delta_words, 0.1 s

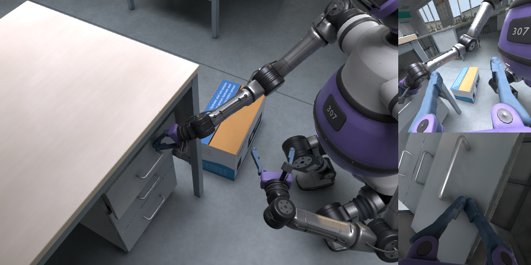R -195 1113 803, -82 57 3, -55 -82 17, 0. L 194 945 646, 5 7 100, 100 0 -5, 100. Camera 1747, -3 79 61, 100 3 0

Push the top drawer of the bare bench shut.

R left 21 up 1 away 14 cw 2 tipleft 1 open 1 L right 0
